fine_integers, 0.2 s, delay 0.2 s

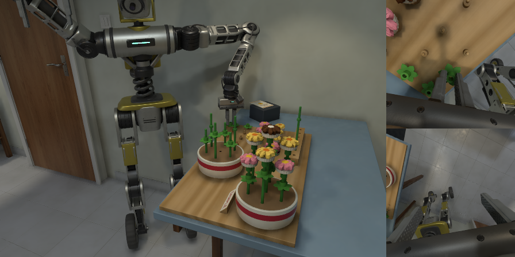R 401 -268 552, 0 0 -100, 0 -100 0, 110. L 201 371 74, 0 0 -100, -10 -99 0, 16. Base. Camera 1354 -16 572, -90 16 -40, 19 98 -4
40076,-26825,55187,-31413,-1,-9,11000,20118,37102,7424,-31369,1608,-7,1603,0,0,0

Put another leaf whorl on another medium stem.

40120,-26836,55169,-31412,-1,-3,11000,26001,33196,14002,-31369,1614,45,1011,3,2,1
